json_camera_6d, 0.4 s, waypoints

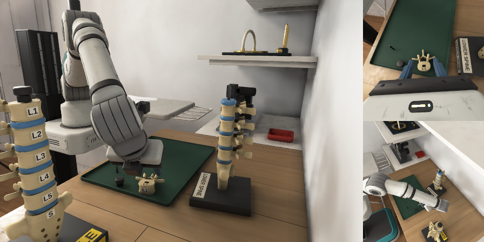R -87 120 576, 9 54 83, 99 5 -14, 51. Camera 1163, 1 -96 -28
{"arm": {"position": [-0.087, 0.120, 0.576], "rotation": [0.117, -0.838, 0.533, 0.989, 0.049, -0.139], "gripper": 0.051}}

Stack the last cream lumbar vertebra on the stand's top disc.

{"arm": {"position": [-0.088, 0.157, 0.587], "rotation": [0.078, -0.839, 0.539, 0.995, 0.034, -0.090], "gripper": 0.051}}
